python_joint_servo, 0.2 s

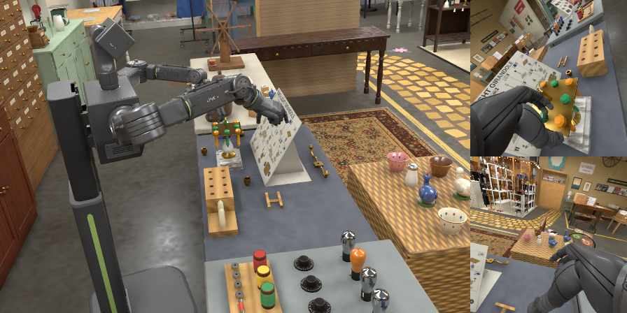R joints 3 112 8 112 99 -48 65, 501 -359 399, 21 44 -87, 90 -44 0, 53, tips 12 -5 104, 12 84 105, 5 37 62, -8 34 55, -18 33 50. L joints 80 69 -85 111 100 -53 -21, 479 224 193, -2 -2 -100, -52 85 0, 40, tips 13 -13 105, 20 -66 106, 5 -66 105, -8 -34 56, -18 -33 50. Torso joints 705. Base. Camera -21 -1568 961, 27 84 -46, 94 -34 -7
right.servo_j([0.060, 1.956, 0.140, 1.951, 1.729, -0.845, 1.129])
right.gripper.move(0.053)
right.move_thumb(0.012, -0.005, 0.104)
right.move_index(0.012, 0.084, 0.105)
right.move_middle(0.005, 0.037, 0.062)
right.move_ring(-0.008, 0.034, 0.055)
right.move_little(-0.018, 0.033, 0.050)
left.servo_j([1.405, 1.210, -1.484, 1.934, 1.741, -0.921, -0.375])
left.gripper.move(0.040)
left.move_thumb(0.013, -0.013, 0.105)
left.move_index(0.020, -0.066, 0.106)
left.move_middle(0.005, -0.066, 0.105)
left.move_ring(-0.008, -0.034, 0.056)
left.move_little(-0.018, -0.033, 0.050)
torso.move(0.705)
base.move(0.000, 0.000, 0.000)

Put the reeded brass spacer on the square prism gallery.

right.servo_j([0.056, 1.958, 0.145, 1.948, 1.733, -0.846, 1.128])
right.move_index(0.012, 0.083, 0.105)
right.move_middle(0.005, 0.037, 0.061)
right.move_little(-0.018, 0.033, 0.049)
left.servo_j([1.460, 1.194, -1.520, 1.796, 1.724, -0.916, -0.307])
left.move_little(-0.018, -0.033, 0.049)
torso.move(0.704)
